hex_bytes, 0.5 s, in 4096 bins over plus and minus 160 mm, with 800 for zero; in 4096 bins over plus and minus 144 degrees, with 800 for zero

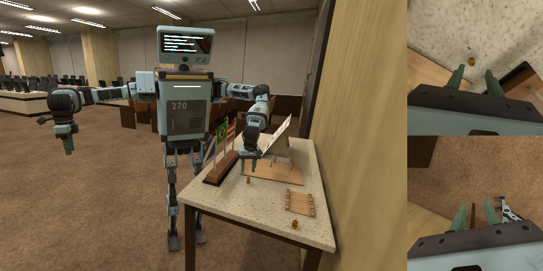R -579 329 780, 0 100 0, -36 0 93, 38. L 246 485 920, 0 100 0, -100 0 -6, 48. Base. Camera 568, 1 31 95, 100 -2 0

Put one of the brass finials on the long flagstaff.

800800800800800800A777C2793941800800800985800800800
